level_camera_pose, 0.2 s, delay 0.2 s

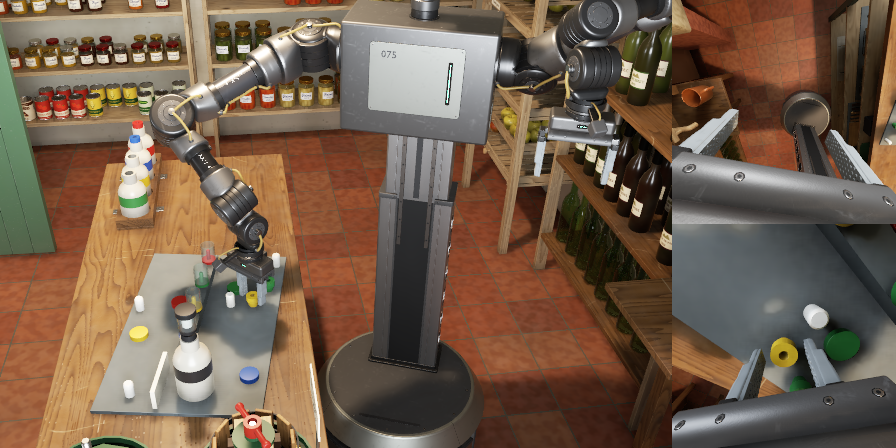R -197 1146 1406, 0 100 1, -80 0 60, 50. L 446 684 1206, 0 100 0, -97 0 24, 110. Base. Camera 1187, 0 55 83, 100 -1 0
R451787601500600501420500560050 L612671551500600500403500524110 B500500500

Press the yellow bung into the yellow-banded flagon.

R451787602500600500420500560017
